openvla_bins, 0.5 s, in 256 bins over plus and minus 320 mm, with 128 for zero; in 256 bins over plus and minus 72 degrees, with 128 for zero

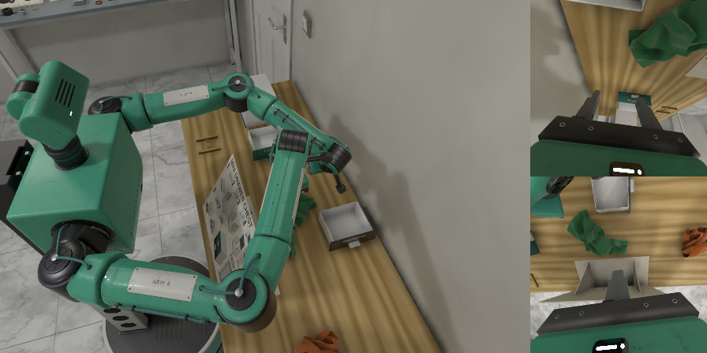R 73 52 1003, 2 61 79, 36 73 -57, 0. L 192 -29 1245, -8 11 99, -98 19 -10, 66. Base. Camera 1148, -4 -63 -78

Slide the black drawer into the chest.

128 128 128 128 128 128 1 128 128 128 128 128 128 153 146 72 131
